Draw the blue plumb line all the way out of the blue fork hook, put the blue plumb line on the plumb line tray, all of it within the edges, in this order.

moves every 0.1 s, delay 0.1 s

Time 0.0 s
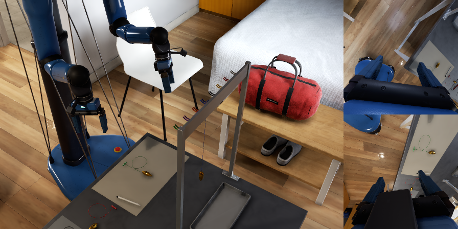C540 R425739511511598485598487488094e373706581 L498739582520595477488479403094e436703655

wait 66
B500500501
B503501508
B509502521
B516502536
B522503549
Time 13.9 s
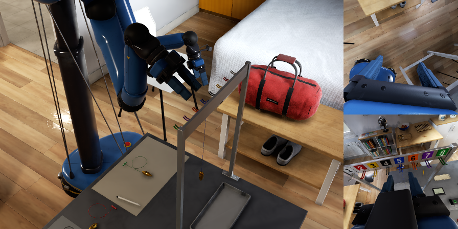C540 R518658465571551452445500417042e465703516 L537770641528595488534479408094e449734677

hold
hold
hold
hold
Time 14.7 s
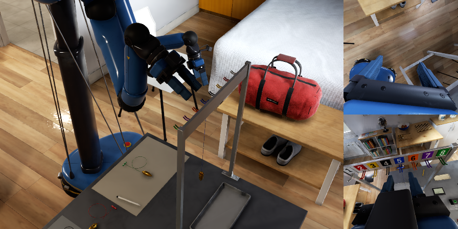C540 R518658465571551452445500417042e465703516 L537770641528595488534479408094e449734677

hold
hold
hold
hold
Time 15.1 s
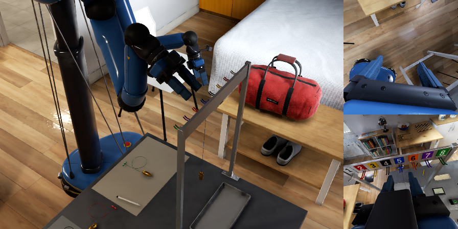C540 R518658465571551452445500417042e465703516 L537770641528595488534479408094e449734677

hold
R508502495500500500497
R515505489
R519506486
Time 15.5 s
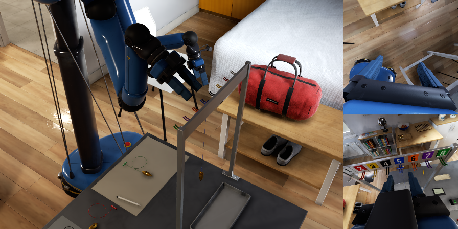C540 R519658464571551453445500417042e465703516 L537770641528595488534479408094e449734677

R519506486500500500497
R514505490
R509503494500500500500
R504501497
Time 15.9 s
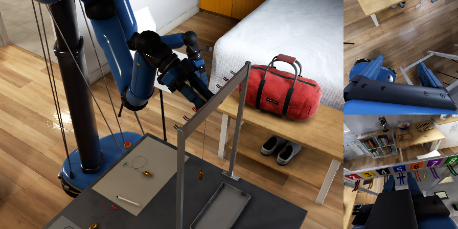C540 R527661458571552453445500417036e468702517 L537770640528595488534479408094e449734677

R501499498
hold
R500500500
R500500500500500500481
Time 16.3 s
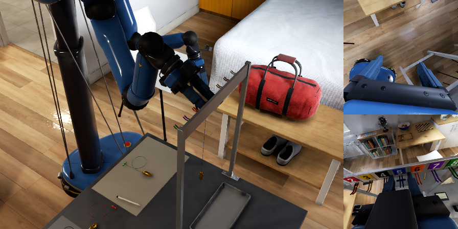C540 R529661457571552453445500417036e469702517 L537770641528595488534479408094e449734677

hold
hold
hold
hold
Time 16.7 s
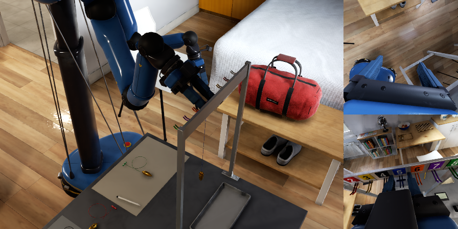C540 R529662457571552453445500417032e469702517 L537770641528595488534479408094e449734677

hold
hold
R500500501500500500491
hold
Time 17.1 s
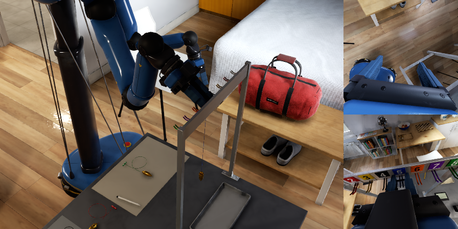C540 R529662457571552453445500417023e469702517 L537770641528595488534479408094e449734677

hold
hold
R500497500
R499493500
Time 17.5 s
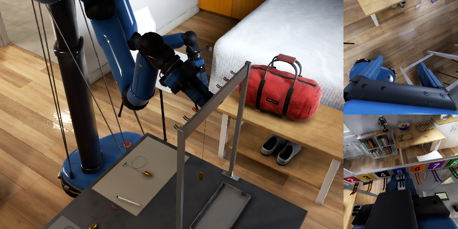C540 R529662457571552453445500417023e469702517 L537770641528595488534479408094e449734677

R498492501
R495493503
R492495506
R489498508
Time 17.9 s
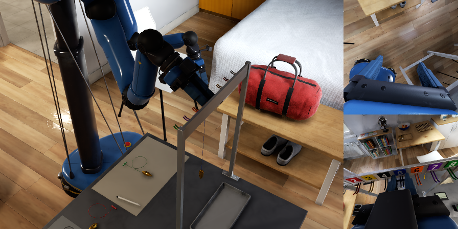C540 R528659458571552453445500417023e469701515 L537770640528595488534479408094e449734677

R487499509
R485501509
R487506507499500499500
R490512502498500497500
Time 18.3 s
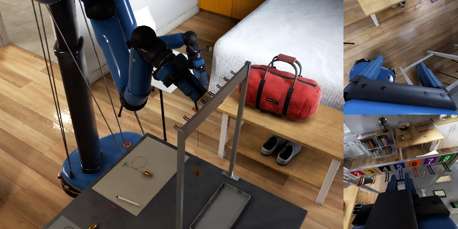C540 R522659461571552453445500417023e466702516 L537770641528595488534479408094e449734677

R494517497497500495500
R497521494496500494500
R500525489495501493500
R504527484495501492500
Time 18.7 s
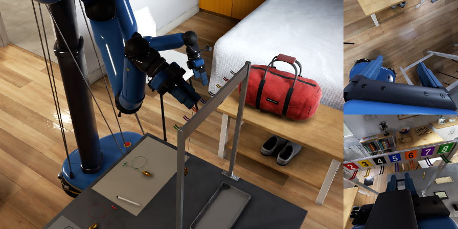C540 R519666461575545451445500417023e460711521 L537770641528595488534479408094e449734677

R510529479494501492500
R514529475494501491500
R518528473494501491500
R519527471494501491500
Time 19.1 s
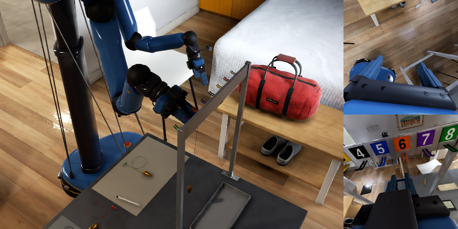C540 R523679452579531447444500417023e455720531 L537770641528595488534479408094e449734677

R520524472494501492500
R519521475495501494500
R517515478497500496500
R515510481498500498500
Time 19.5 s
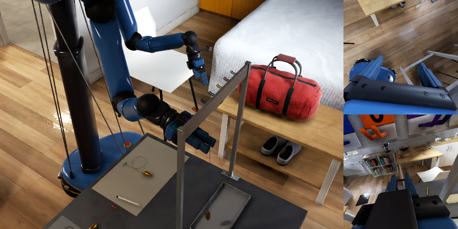C540 R532690440581518444443500418023e455722533 L537770640528595488534479408094e449734677

R513506485
R510502489500501501500
R505500494
hold
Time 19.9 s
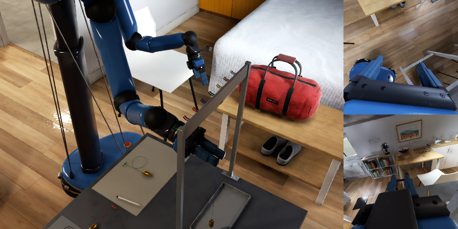C540 R538693433581516443443500418023e458719530 L537770640528595488534479408094e449734677

hold
hold
R500500500
hold
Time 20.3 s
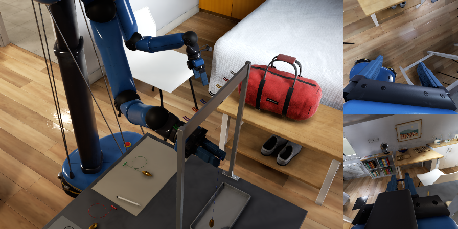C540 R538693432581516443442500418023e458718530 L537770641528595488534479408094e449734677

hold
hold
hold
hold
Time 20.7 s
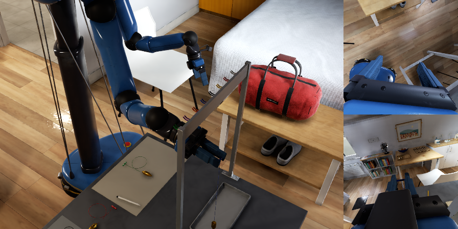C540 R538693432581516443442500418023e458718530 L537770640528595488534479408094e449734677

hold
hold
hold
hold
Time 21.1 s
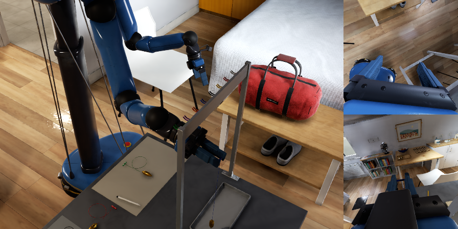C540 R538693432581516443442500418023e458718530 L537770641528595488534479408094e449734677

hold
hold
hold
hold
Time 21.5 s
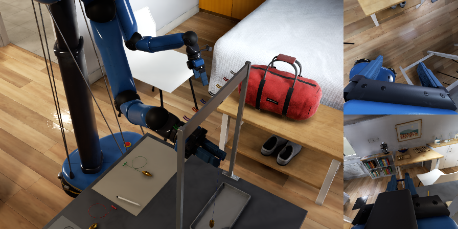C540 R538693432581516443442500418023e458718530 L537770641528595488534479408094e449734677

hold
hold
R500505502502500502500
R501511503504500505500
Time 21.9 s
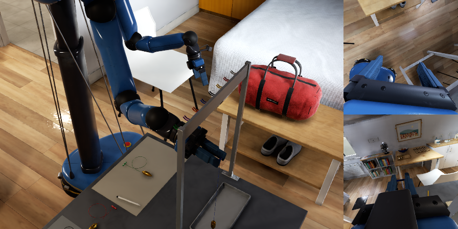C540 R538693432581516443442500418023e458718530 L537770640528595488534479408094e449734677

R504515506505499507500
R507517510506499508500
R509516513507500509500
R511515516507500510500
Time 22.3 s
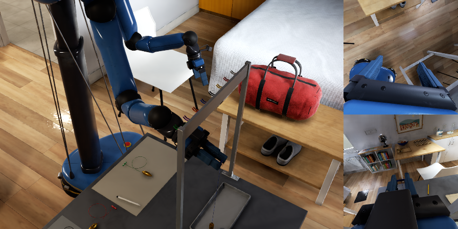C540 R540700435579528445443500418023e460718530 L537770640528595488534479408094e449734677

R512517517507499511500
R512520518508499511500
R513525518508499510500
R514530519507499510500
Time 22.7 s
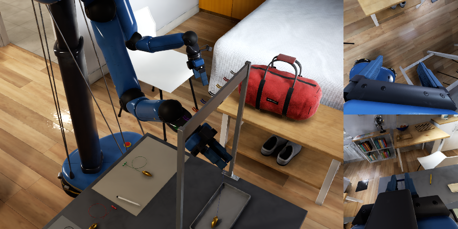C540 R545707442573546450444500417023e464717531 L537770641528595488534479408094e449734677

R515534521507499510500
R517538524506499509500
R519540526506499508500
R520541527506499508500
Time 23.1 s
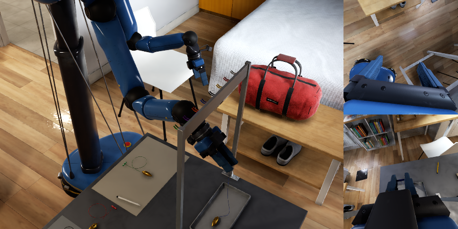C540 R552722451566561456445500417023e468718535 L537770640528595488534479408094e449734677

R518541525505500507500
R515543521504500506500
R512545516503500505500
R508548511503501505500
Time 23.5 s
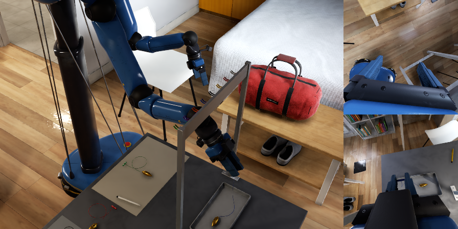C540 R560741462559571462445500416023e471719540 L537770641528595488534479408094e449734677

R503548504503502504500
R498547497502503503500
R494545492502503502500
R492541489502503502500
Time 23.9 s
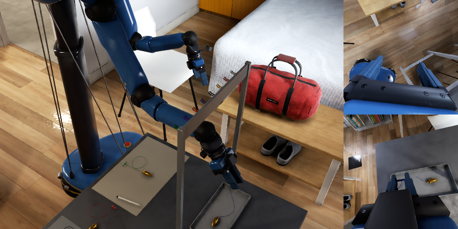C540 R561763464553576463443500418023e472719541 L537770641528595488534479408094e449734677

R491535489501503501500
R491529490500503501500
R494521493500502501500
R496513496
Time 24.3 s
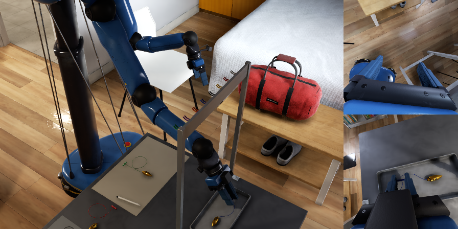C540 R558779460550578462439500420023e474716538 L537770640528595488534479408094e449734677

R498508499
R500503500
R500501500
hold
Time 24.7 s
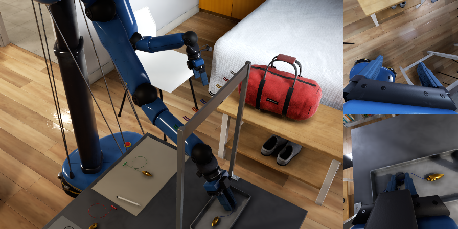C540 R557783459549578462439500421023e475715536 L537770641528595488534479408094e449734677

hold
hold
R500499500500500500513
hold
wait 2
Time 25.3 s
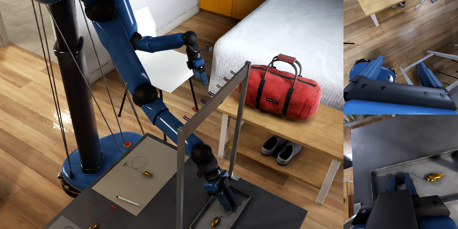C540 R557783459549578462439500421030e475715536 L537770641528595488534479408094e449734677

hold
hold
R499497501
R497492502
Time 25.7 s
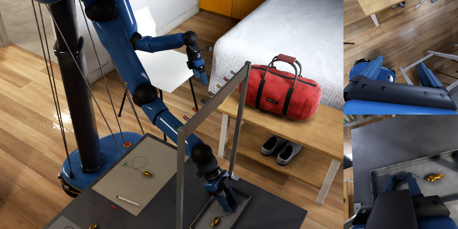C540 R557783459549578462439500421036e475715536 L537770641528595488534479408094e449734677

R495484504500500500507
R493474506
R490467508500500500515
R489463508
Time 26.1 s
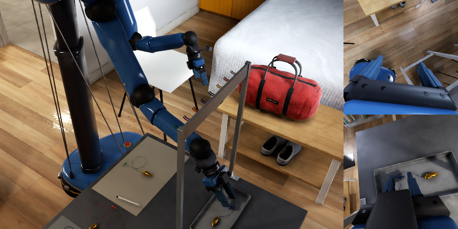C540 R555776460549578462439500421036e471719540 L537770640528595488534479408094e449734677

R489463508500500500512
R491467507
R493474506
R495483504
